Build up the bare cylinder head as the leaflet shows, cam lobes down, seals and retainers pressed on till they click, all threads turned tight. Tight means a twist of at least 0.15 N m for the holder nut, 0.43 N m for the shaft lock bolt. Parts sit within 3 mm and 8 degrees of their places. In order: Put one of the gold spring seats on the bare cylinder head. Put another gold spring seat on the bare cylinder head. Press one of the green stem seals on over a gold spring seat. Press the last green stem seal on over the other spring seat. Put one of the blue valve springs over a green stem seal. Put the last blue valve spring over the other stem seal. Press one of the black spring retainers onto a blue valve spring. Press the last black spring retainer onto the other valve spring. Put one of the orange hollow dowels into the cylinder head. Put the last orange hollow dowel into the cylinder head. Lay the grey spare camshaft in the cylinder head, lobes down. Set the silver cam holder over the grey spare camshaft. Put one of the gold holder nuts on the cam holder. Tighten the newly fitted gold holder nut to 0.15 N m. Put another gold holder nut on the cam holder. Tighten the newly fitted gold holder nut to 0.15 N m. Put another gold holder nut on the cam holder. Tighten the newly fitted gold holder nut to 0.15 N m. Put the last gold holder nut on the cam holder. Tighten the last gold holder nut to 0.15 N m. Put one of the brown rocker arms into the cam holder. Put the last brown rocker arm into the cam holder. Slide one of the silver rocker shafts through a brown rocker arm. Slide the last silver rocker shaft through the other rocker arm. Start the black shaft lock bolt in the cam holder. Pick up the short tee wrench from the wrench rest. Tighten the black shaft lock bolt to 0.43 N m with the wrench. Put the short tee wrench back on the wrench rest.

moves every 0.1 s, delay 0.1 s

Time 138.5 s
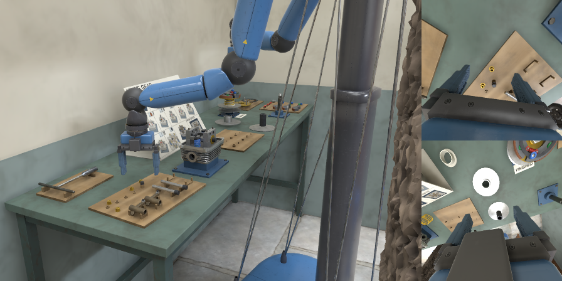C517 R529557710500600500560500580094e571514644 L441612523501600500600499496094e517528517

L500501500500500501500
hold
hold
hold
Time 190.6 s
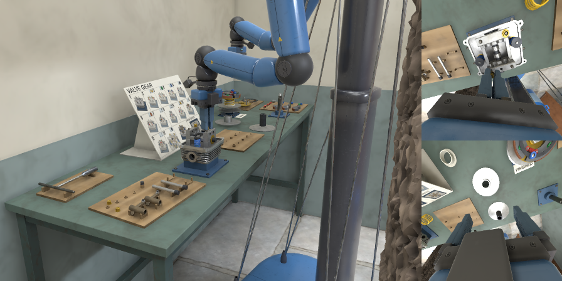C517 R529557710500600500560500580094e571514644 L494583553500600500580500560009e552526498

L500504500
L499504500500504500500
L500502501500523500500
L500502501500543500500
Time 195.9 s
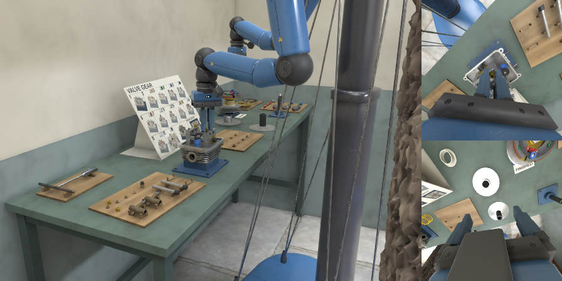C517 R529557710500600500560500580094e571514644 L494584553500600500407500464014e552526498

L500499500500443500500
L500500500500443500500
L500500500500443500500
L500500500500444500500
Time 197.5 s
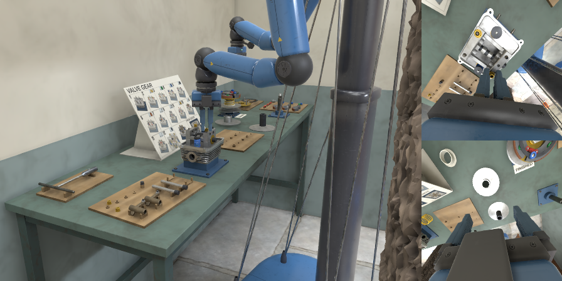C517 R529557710500600500560500580094e571514644 L493584553500600500600500504014e552526499

hold
hold
hold
hold
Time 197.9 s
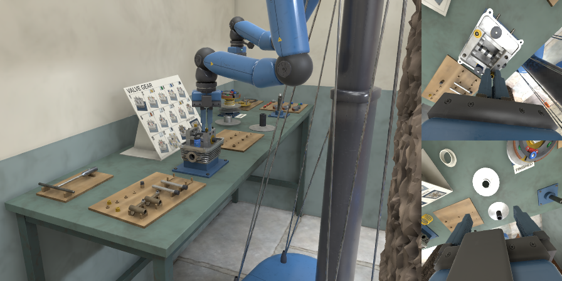C517 R529557710500600500560500580094e571514644 L493584553500600500600500503009e552526499

hold
L501499499500504500500
L500499499500524500500
L500499500500546500500
L500499500500555500500
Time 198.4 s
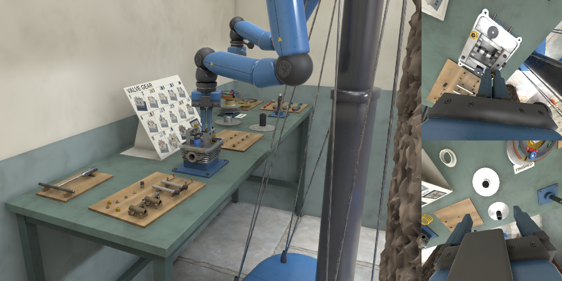C517 R529557710500600500560500580094e571514644 L493584553500600500599500487009e552526498

L500499500500556500500
L500499500500557500500
L500499500500557500500
L500499500500557500500
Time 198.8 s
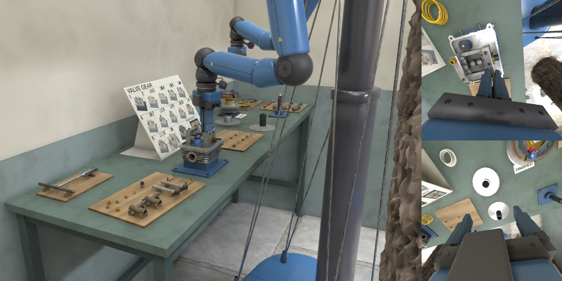C517 R529557710500600500560500580094e571514644 L494584553500600500555500416009e552526499

L500499500500557500500
L500499500500556500500
L500499500500556500500
L500499500500557500500
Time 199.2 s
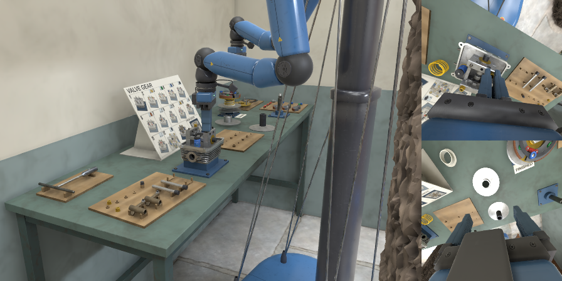C517 R529557710500600500560500580094e571514644 L494584553500600500472500404009e552526499

L500499500500557500500
L500499501500557500500
L500499501500557500500
L500499501500557500500
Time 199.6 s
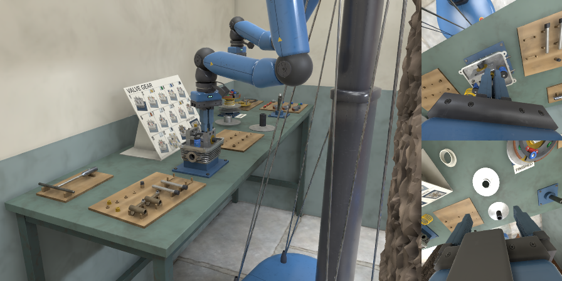C517 R529557710500600500560500580094e571514644 L493584553500600500408500460009e552526499

L500499501501557500500
L501499501501557500500
L501499501500557500500
L501499501500557500500
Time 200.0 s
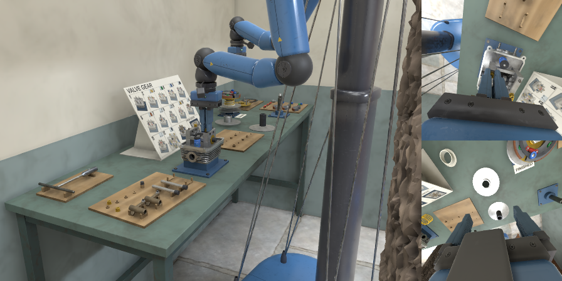C517 R529557710500600500560500580094e571514644 L493584553500600500410500545009e552526499

L501499501501557500500
L501499501501557500500
L501499500500557500500
L501499500500557500500
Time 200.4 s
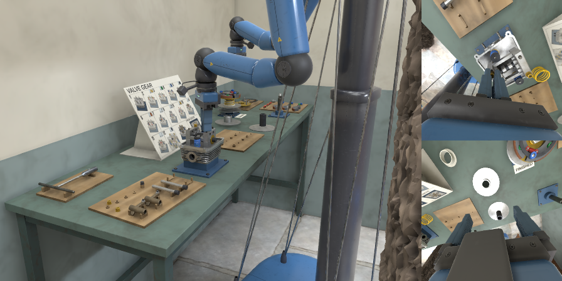C517 R529557710500600500560500580094e571514644 L493584553500600500477500597009e552526499

L501499500500553500500
L501499500500532500500
L501499500500511500500
hold
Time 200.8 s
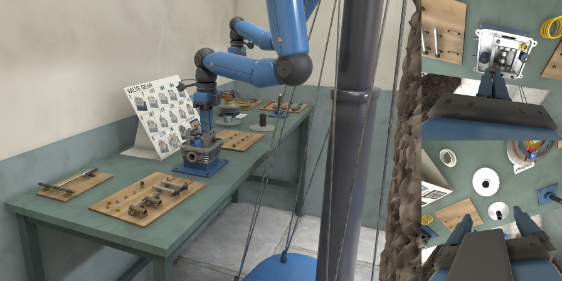C517 R529557710500600500560500580094e571514644 L493584553500600500546500589009e552526499

hold
L501499500500500500510
L501499500500500500505
hold
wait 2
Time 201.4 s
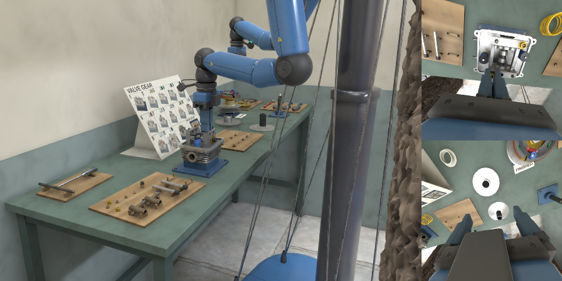C517 R529557710500600500560500580094e571514644 L493584553500600500548500588013e552526499

hold
L500500500500496500500
L500500500500475500500
L500500500500454500500
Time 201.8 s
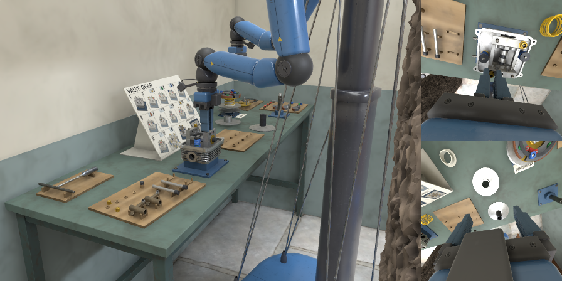C517 R529557710500600500560500580094e571514644 L494584553500600500541500591014e552526499

L500500500500445500500
L500500500500444500500
L500500500500443500500
L500500499500443500500
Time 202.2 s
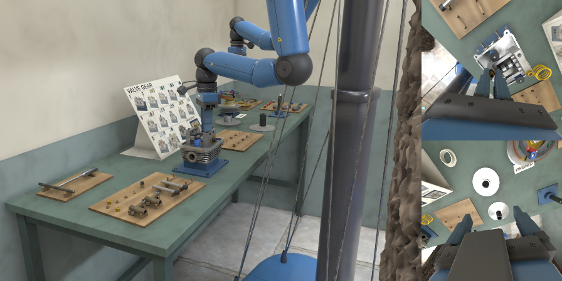C517 R529557710500600500560500580094e571514644 L493584553500600500460500592014e552526499

L500500499500443500500
L500499500500443500500
L500499500500444500500
L500500500500443500500
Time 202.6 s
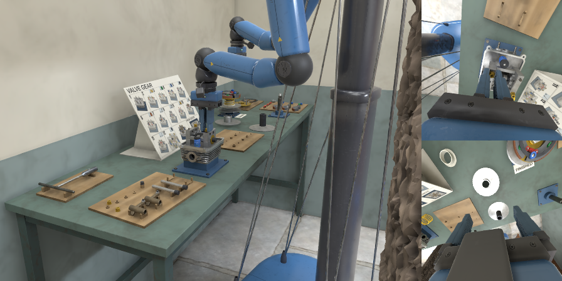C517 R529557710500600500560500580094e571514644 L493584553500600500404500528014e552526499

L500500500500443500500
L500500500500443500500
L500500500500443500500
L500500500500443500500
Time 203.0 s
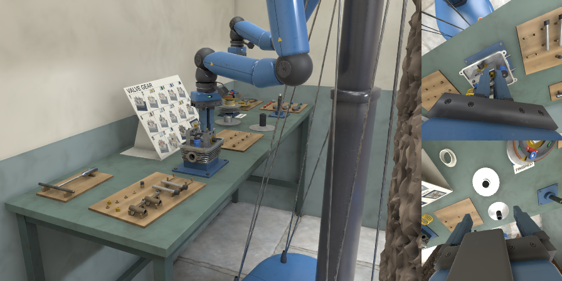C517 R529557710500600500560500580094e571514644 L493584553500600500417500444014e552526499

L501499500500443500500
L501499500500443500500
L500500500500444500500
L500500500500444500500
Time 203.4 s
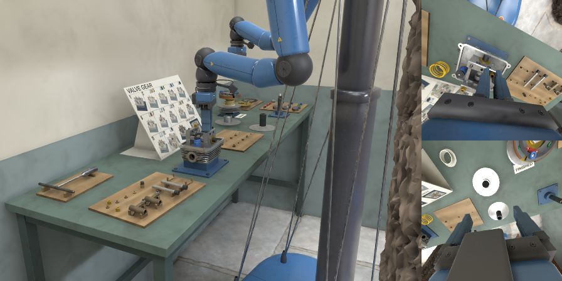C517 R529557710500600500560500580094e571514644 L494584553500600500489500401014e552526499

L500500500500443500500
L500500500500443500500
L500500500500443500500
L500500500500443500500
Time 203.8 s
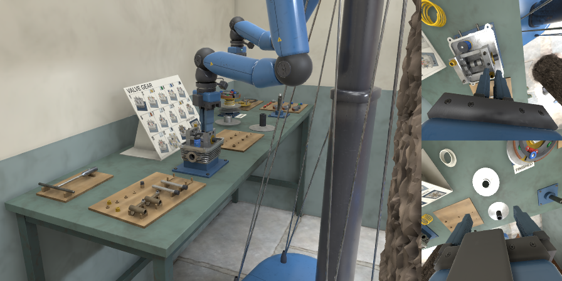C517 R529557710500600500560500580094e571514644 L493584553500600500569500428014e552526499

L500499500500443500500
L500499499500447500500
L500500499500468501500
L500500500500489501500
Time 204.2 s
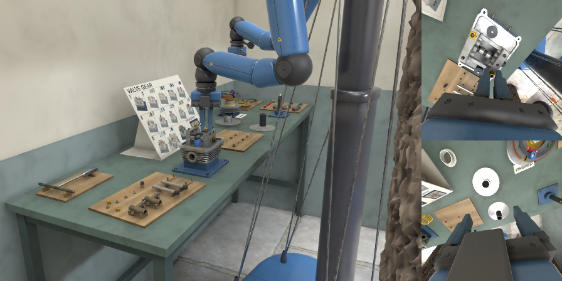C517 R529557710500600500560500580094e571514644 L493584553500600500600500499014e552526499

hold
hold
L500500500500501500486
hold
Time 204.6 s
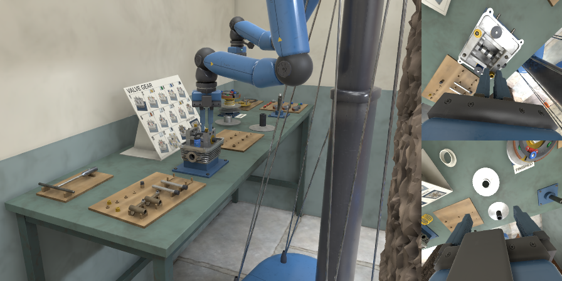C517 R529557710500600500560500580094e571514644 L493584553500600500600500503014e552526499

hold
hold
L501500500500504500500
L501500500500524500500
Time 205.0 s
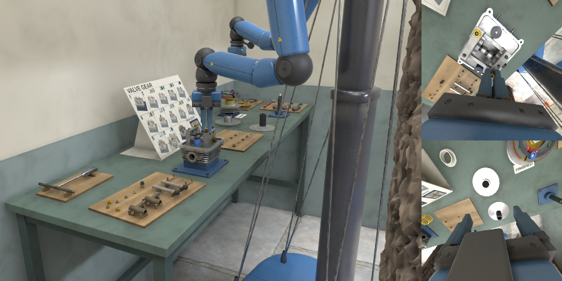C517 R529557710500600500560500580094e571514644 L493584553500600500600500502009e552526499

L501500500500545500500
L500500500500555500500
L500500500500557500500
L500500500500557500500
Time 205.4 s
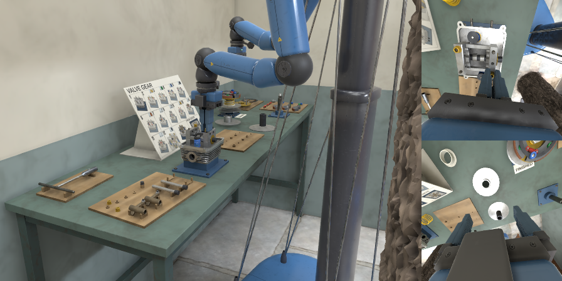C517 R529557710500600500560500580094e571514644 L493584553500600500579500438009e552526498

L500500500500556500500
L500500500500556500500
L500500500500557500500
L500500500500557500500
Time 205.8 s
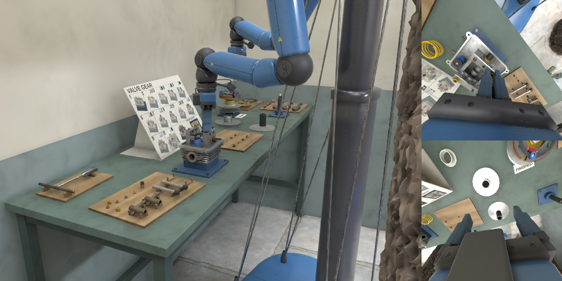C517 R529557710500600500560500580094e571514644 L493584553500600500504500400009e552526498

L500500500500557500500
L500500500500557500500
L500500500500556500500
L500500500500557500500
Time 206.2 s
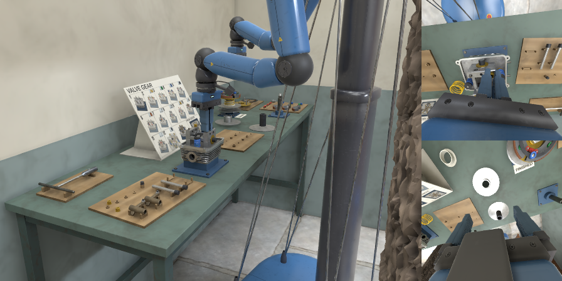C517 R529557710500600500560500580094e571514644 L493584553500600500419500441009e552526499

L500500500500557500500
L500500501500557500500
L500500501500557500500
L501500501500557500500
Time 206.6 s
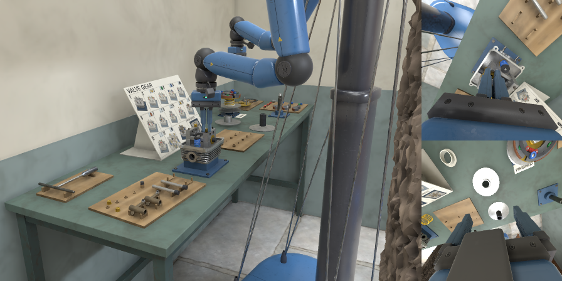C517 R529557710500600500560500580094e571514644 L493584553500600500401500514009e552526499

L501500500500557500500
L501500500500557500500
L501500500500556500500
L501500500500557500500
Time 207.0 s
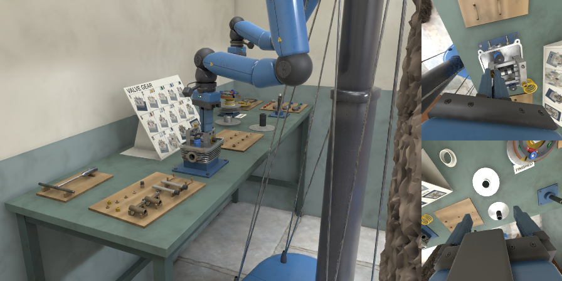C517 R529557710500600500560500580094e571514644 L493584553500600500447500585009e552526499

L501500500500557500500
L501500500500557500500
L501500500500553500500
L501500500500533500500
